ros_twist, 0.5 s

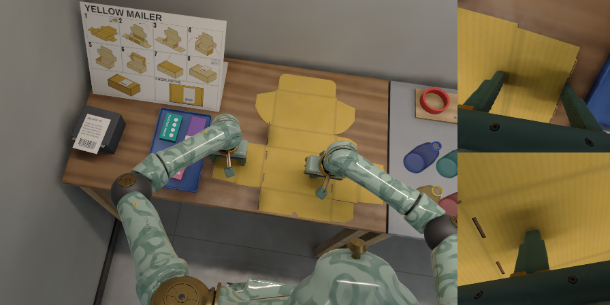R 502 -38 16, 10 15 -98, -2 99 15, 0. L 507 224 14, 0 -4 -100, -1 100 -4, 80. Base. Camera 87 168 1179, 36 5 -93, 15 -99 1

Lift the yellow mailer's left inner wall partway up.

right_twist: {linear: {x: 0.000, y: 0.000, z: 0.000}, angular: {x: 0.00, y: 0.00, z: 0.00}}
right_gripper: {position: 0.000}
left_twist: {linear: {x: 0.000, y: -0.014, z: 0.059}, angular: {x: -0.10, y: 0.00, z: 0.00}}
left_gripper: {position: 0.079}
cmd_vel: {linear: {x: 0.000, y: 0.000}, angular: {z: 0.000}}
